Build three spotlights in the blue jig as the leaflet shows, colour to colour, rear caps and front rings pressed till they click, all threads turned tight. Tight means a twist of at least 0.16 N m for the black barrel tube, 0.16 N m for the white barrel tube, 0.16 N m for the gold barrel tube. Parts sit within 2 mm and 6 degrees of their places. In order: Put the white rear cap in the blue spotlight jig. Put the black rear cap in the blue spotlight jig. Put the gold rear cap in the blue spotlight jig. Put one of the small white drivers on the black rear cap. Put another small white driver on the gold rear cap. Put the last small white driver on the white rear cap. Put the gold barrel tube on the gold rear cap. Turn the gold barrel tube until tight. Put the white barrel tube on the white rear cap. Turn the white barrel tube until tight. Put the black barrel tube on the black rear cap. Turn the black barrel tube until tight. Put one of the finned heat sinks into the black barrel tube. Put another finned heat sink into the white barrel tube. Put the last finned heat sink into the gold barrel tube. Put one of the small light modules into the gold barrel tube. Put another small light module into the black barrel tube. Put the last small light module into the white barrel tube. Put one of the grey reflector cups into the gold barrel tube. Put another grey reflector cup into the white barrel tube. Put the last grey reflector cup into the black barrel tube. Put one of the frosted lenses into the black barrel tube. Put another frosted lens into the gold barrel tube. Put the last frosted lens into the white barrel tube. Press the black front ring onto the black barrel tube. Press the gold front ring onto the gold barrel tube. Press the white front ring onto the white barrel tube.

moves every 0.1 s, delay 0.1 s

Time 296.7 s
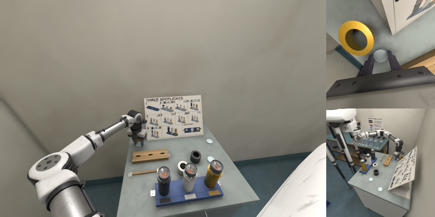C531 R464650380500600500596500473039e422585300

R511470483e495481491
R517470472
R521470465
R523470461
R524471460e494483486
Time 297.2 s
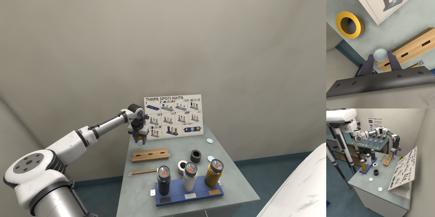C531 R472632367500600501596500474039e418574292

R525471460e496480487
R525471460e497481488
R525471460e498483489
R525471460e499483490
R525471459e501483492
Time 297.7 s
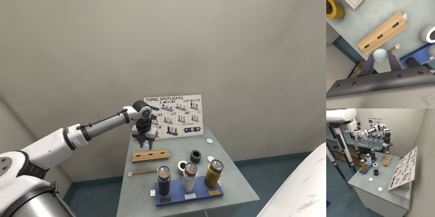C531 R485617345500600501596500474039e417564286

R525471459e502482493
R525471460e503481494
R525473460e505481496
R525477460e506482498
R523488464e506486500
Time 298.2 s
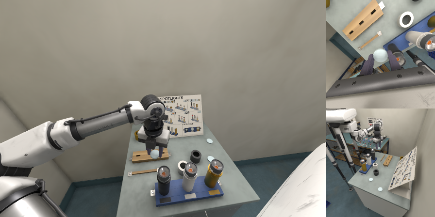C531 R497603325499600501597501474039e418556283

R520500471e504491502
R512511481
R505516491
R501512497
hold
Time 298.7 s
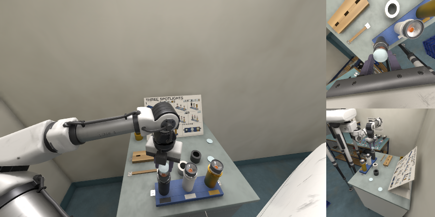C531 R505604312500600500596500474039e420552283

hold
hold
R500504500
R500508499
R500509499
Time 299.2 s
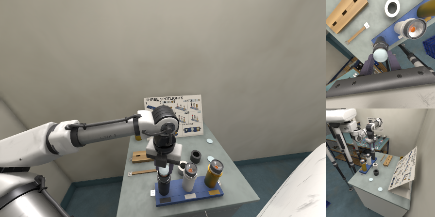C531 R505606312500600500597500474039e419553284

R500507500
hold
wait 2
R500500500500500500515
hold
hold
